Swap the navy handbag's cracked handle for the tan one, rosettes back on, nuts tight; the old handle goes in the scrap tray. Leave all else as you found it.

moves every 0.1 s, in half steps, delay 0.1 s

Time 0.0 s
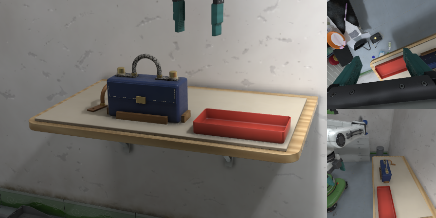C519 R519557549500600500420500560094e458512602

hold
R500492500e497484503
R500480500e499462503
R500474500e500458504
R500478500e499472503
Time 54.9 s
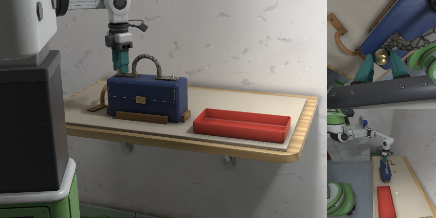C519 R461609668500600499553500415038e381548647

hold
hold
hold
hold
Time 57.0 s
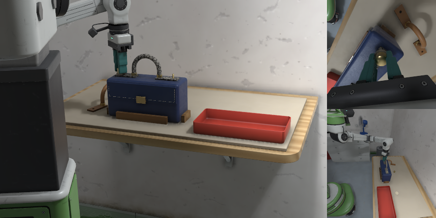C519 R461610668500600501446500584024e383566643

R501498498498380499500
R501498498498380499500
R501498498498378499500e515536489
R502498501500378500500
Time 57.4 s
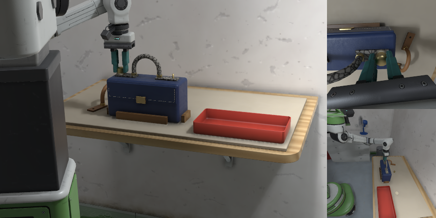C519 R461610668500600500401500511024e386573641

R502498501500378500500
R501498498500378500500e517536486
R501498498501378498500e508518491
R501498498500378500500e503504499
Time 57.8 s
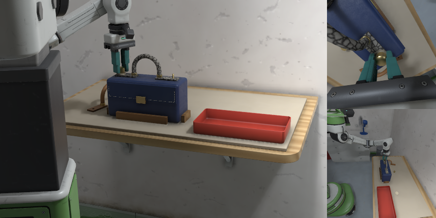C519 R461610668500600500430500429024e390581638

R500498500500378500500e500500500
R500498500500386500510e500500500
R500498500500428500509
hold
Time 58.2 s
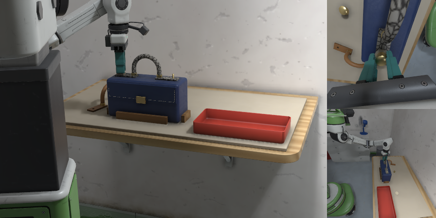C519 R461610668500600500505500400024e390582637

R503498499500496500500
hold
R500500500
hold
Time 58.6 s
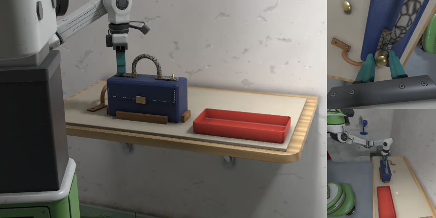C519 R461609668500600500510500401033e391582637

hold
hold
R500498500501548498500e466434524
R501498498501598498500e443368543
R496498498500616500500e456378536
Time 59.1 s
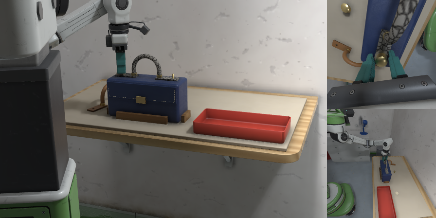C519 R461610668500600500497500400033e388577639

R498500499500618500500e481430518
R500500500500618500500
R500498500500618500500e497470507
R500498500500618500500
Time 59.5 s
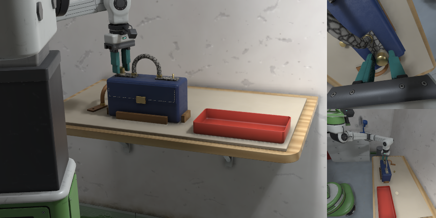C519 R461610668500600500422500437033e382559644

R498500499500618500500e496474505
R500500500500618500500
R501500498500618500500e499474506
R500498500500618500500
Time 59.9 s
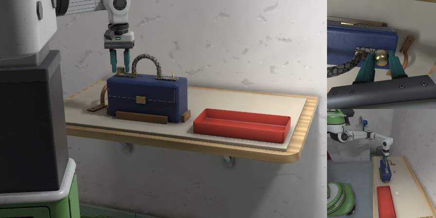C519 R461610668500600500400500508033e381554646

R500498500500618500500
R500498500500618500500e500478504
R501500498500618500500
R500500500500618500500
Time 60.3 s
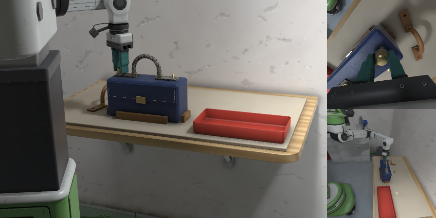C519 R461609668500600500451500587033e381549647

R500500500500620500500
R500498500500620500500
R500498500500618500500
R500500500501618498500
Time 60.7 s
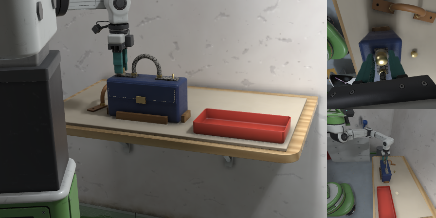C519 R461610668500600500526500597033e381547647

R500500500501618498500e499484502
R498500499502618501500
R501498498502618501500
R501498498500618500500e501484503
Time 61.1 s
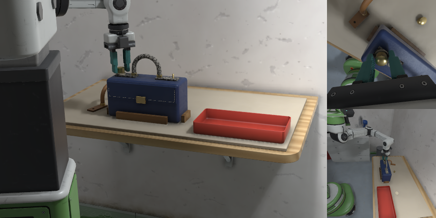C519 R461610668500600500595500533033e381544648

R500500500500618500500
R500500500500618500500
R500498500500610500467e497486501
R500498500500570500500
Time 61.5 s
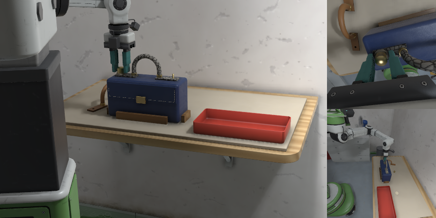C519 R461610668500600500586500449033e381542648

R500500500500526500500
hold
hold
hold
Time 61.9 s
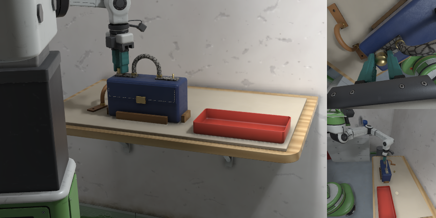C519 R461610668500600500566500425025e381540648

hold
hold
R501500498500452500500
R501498498500402500500
R501498498500382500500e501512498
